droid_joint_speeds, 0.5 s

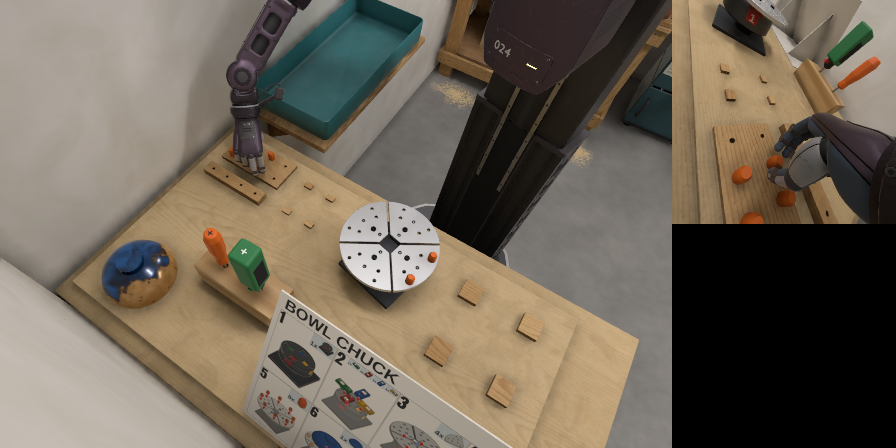R joints 63 60 -99 68 136 -36 -80, 487 -330 46, 0 0 -100, 58 81 0, 21, tips 13 22 104, 20 56 105, 6 56 105, -8 34 55, -18 33 50. Torso joints 801. Base. Camera 782 266 854, -35 -38 -86, -75 66 2

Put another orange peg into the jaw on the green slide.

[-0.03, -0.02, 0.02, -0.03, 0.01, 0.00, -0.03, 1.00, 0.000, 0.011, 0.000, -0.001, -0.016, 0.000, 0.000, -0.018, 0.000, 0.000, 0.000, 0.000, 0.000, 0.000, 0.000, 0.000, 0.000, 0.000, 0.000]
